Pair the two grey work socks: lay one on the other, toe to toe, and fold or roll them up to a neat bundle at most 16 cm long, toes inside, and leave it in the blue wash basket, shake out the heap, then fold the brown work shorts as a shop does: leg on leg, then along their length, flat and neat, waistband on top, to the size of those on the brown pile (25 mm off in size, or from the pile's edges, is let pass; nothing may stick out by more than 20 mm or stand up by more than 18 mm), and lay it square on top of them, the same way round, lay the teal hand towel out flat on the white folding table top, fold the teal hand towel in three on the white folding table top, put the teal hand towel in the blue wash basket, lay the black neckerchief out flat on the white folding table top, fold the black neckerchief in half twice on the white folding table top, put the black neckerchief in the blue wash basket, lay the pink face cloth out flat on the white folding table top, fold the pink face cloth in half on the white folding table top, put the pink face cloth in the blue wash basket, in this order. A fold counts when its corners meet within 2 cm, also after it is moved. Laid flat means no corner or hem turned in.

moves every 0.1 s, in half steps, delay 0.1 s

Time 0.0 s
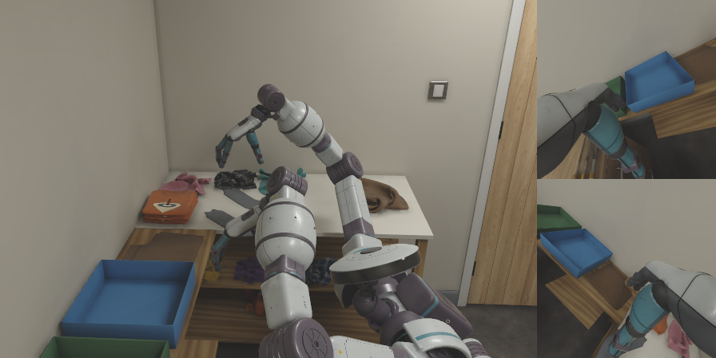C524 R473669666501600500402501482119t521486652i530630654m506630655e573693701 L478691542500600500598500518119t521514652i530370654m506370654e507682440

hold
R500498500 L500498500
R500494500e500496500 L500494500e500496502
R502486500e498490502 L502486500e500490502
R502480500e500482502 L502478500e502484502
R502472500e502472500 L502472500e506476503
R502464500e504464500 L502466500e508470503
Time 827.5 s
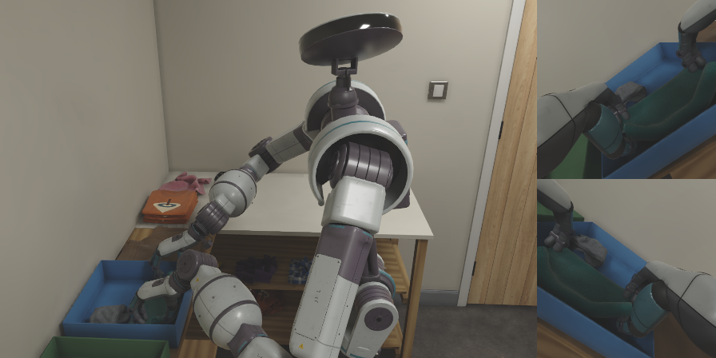C524 R416739593487599501401487499042t521527653i530590654m506589654e497674698 L412739538487599501598513487043t521474653i530411654m506411654e509703438

R506468501500502496500 L506468501498500496500
R504468500500500496500 L504468500501500494500
R502470500500500496500 L502470500
R500468500500500496500 L500468500500500496500
R500468500 L500468500
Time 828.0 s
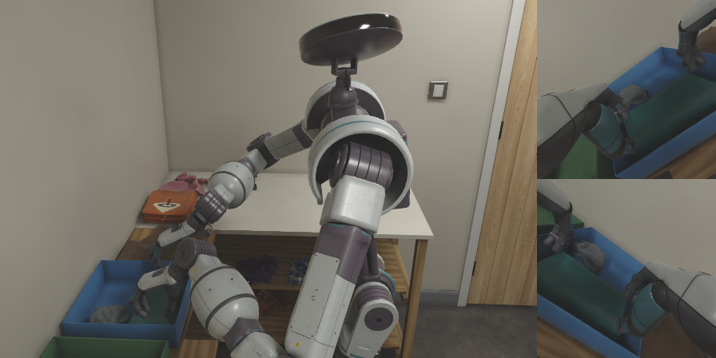C524 R417731593491600501400491499042t521527653i530590654m506589654e494671699 L414731538491600501599509487043t522474653i530411654m506411654e506702438

R500468500500500496500 L500468500498500498500
R500468500 L502470500498500496500
R500466500498500496500e488480503 L500468502
R500468500498500496500e486478505 L498466500500500496500
R498468500501500494500e486480501 L498468500501500494500
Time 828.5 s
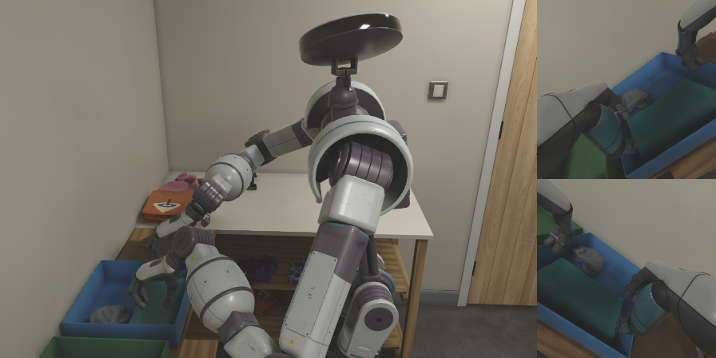C524 R418722593494600500400494500042t521527653i530590654m506589654e492667700 L414722538493600500599507487043t522474653i530411654m506411654e501700438

R498470500501500492500e486486499 L500470500499500492500
R496466500501500494500e488484499 L498468500499500494500
R500476500499500494500e490488501 L500474500499500494500
R500476500498500496500 L498476500500500496500
R500482500500500496500 L500482500500500496500
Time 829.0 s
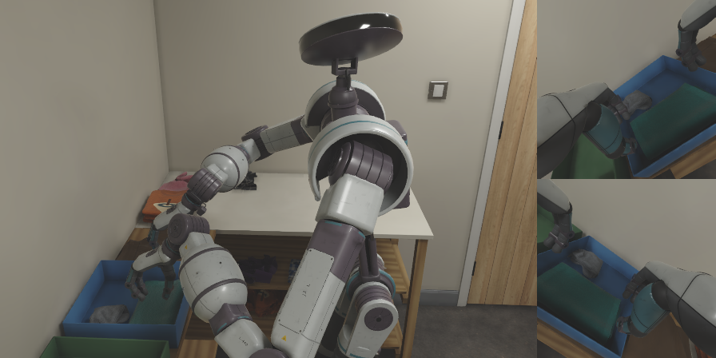C524 R417714593499600500400499499042t521527653i530590654m506589654e489663700 L414714538499600500599501487043t521474653i530411654m506411654e496699440

R500488500 L500490500
hold
L498500500
hold
hold
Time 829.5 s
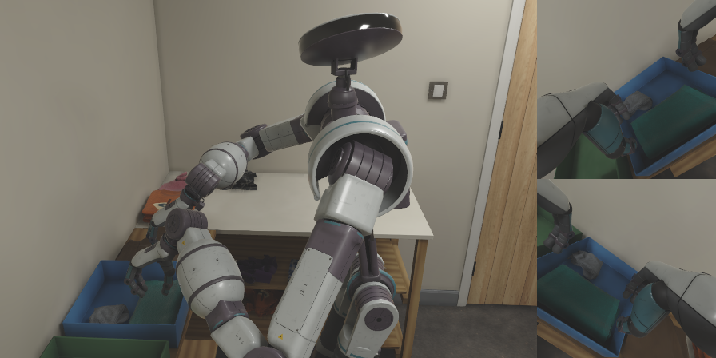C524 R418712593500600501400500499042t521527653i530590654m506589654e488663700 L414713538500600500599500487043t521474653i530411654m506411654e495698440

hold
hold
hold
R500500498
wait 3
R494502499500500496500t500502500i500497500m500497500 L494502501500500496500t500498500i500502500m500502500
R486504497499500494500i500499500m500499500 L488504503499500494500t500496500i500504500m500504500
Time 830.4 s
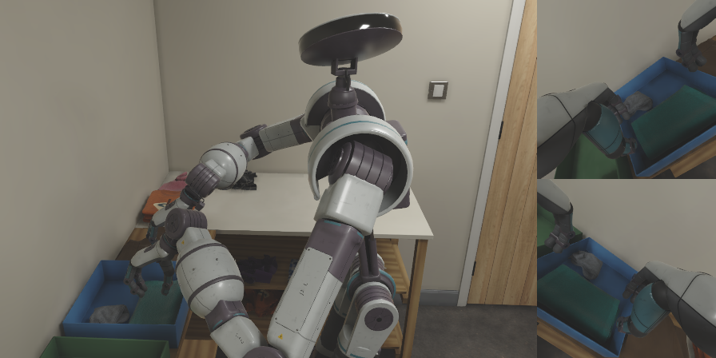C524 R418713593500600501400500499042t521527653i530589654m506589654e488663699 L414713538500600500599500487043t522474653i530411654m506411654e495698441

R474508494499500490500t501512498i500493499m500496499 L476506504499502490500
R464512493499500488500t500501500i500498500m500498500 L469512505499502486500i500501500m499500500
R459516492497500484500t500503500i500498500m500498500 L461516505500500482500t501489498i500507499m500503499
R456520494498502482500t501511498i500492499m500495499 L457520504500500482500t500499500i500501500m500501500e461492527
R458522496498500482500t500500501i500499500m500499500 L457522504500500482500t500495499i500504499m500502500
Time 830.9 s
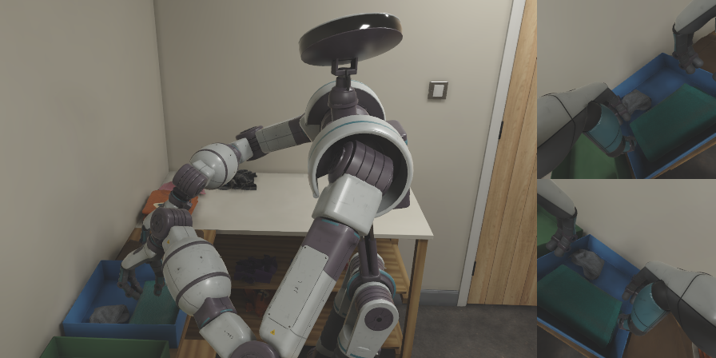C524 R410715591512599499401512499032t522533653i530585654m506585654e482663694 L407715539512599499598488486029t522465652i530417654m506415654e487697446

R460524498500500482500t500496501i500502501m500501501 L460526502498500482500t499504501i500497501m500499501
R462528501500500482500i500505501 L463528505500500482500
R462532503498500482500m500501500e474498476 L463530505500500482500
R464536503497500484500 L464534503500500482500
R466536503499500484500t500499500 L466538503497500484500
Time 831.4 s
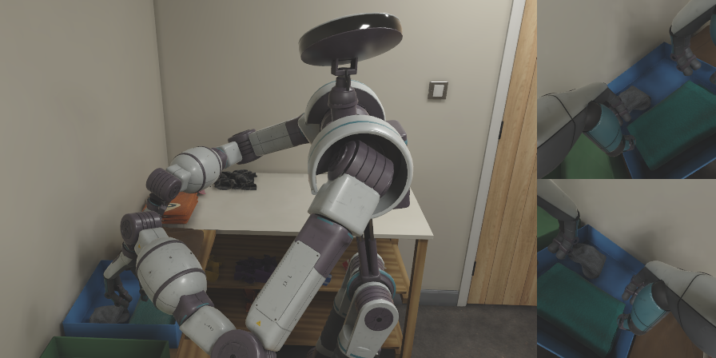C524 R401723591529596498404529499033t522531653i530585655m506585654e475663687 L397722540529596498595471486033t521468653i530415655m506415654e478696454

R470536501499500484500 L470538501499500486500t500501500
R474532502499500488500 L476532502499500488500
R480526502499500492500 L482526500499500490500
R488520501501500494500 L488518503499500494500
R494510501 L494508501500500498500
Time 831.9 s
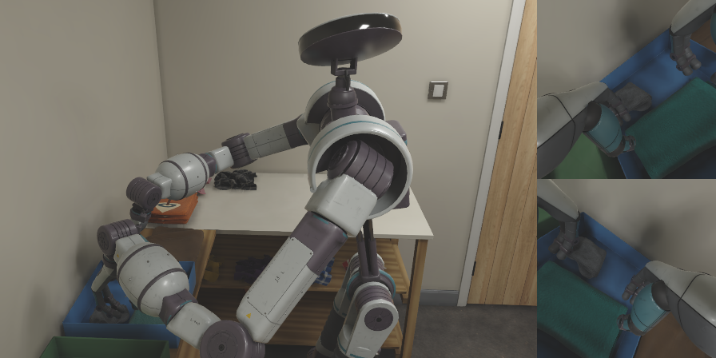C524 R394731591540592497408540499034t522531653i530585655m506585654e471665681 L391731541541591497590459487034t521469653i530415655m506415654e474696460

hold
L502502498
hold
Rt500501500i500498500m500499500 Lt500499500i500501500m500501500
R500504500500500502500t500503500 L500504498500500502500t500498500i500503500
